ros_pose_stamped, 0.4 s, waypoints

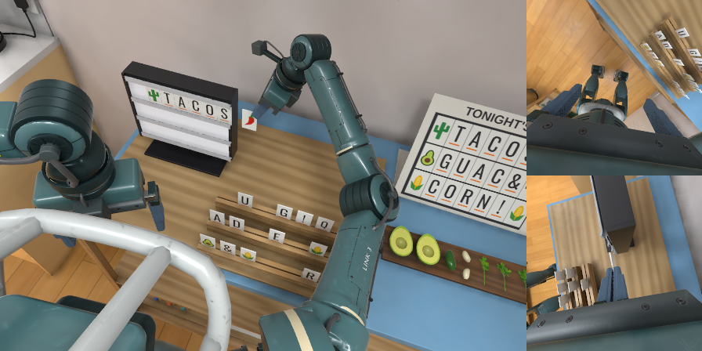R 608 -295 264, 23 39 -89, 85 -52 0, 1. L 289 -7 380, 0 0 -100, 0 -100 0, 110. Base. Camera 15 -125 832, 57 -19 -80, -24 -97 7
right_pose: {position: {x: 0.6079, y: -0.2949, z: 0.2640}, orientation: {x: -0.849, y: -0.474, z: -0.203, w: 0.115}}
right_gripper: {position: 0.0012}
left_pose: {position: {x: 0.2886, y: -0.0073, z: 0.3795}, orientation: {x: 1.000, y: 0.001, z: 0.000, w: 0.001}}
left_gripper: {position: 0.1100}
base: {forward: 0.0000, left: 0.0000, turn_left: 0.000}

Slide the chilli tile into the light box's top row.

right_pose: {position: {x: 0.6222, y: -0.2695, z: 0.2607}, orientation: {x: -0.848, y: -0.475, z: -0.207, w: 0.114}}
right_gripper: {position: 0.0002}
